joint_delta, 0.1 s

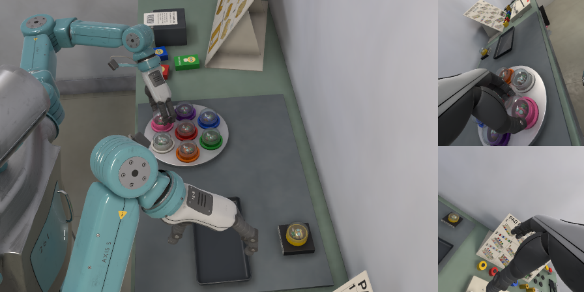R joints 127 27 -56 83 73 -115 48, 541 -171 1231, 0 0 -100, 100 0 0, 96, tips 15 -12 123, 21 106 124, 4 106 125. L joints 109 112 -91 124 115 -66 -42, 349 412 914, 0 0 -100, -64 77 0, 45, tips 15 -16 124, 21 -76 125, 4 -76 125. Torso joints 197. Base. Camera 581 -563 1896, -5 66 -75, 100 6 0

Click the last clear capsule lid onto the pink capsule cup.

L496501493503496510497485t500494499i500504499m500502500 B500500500
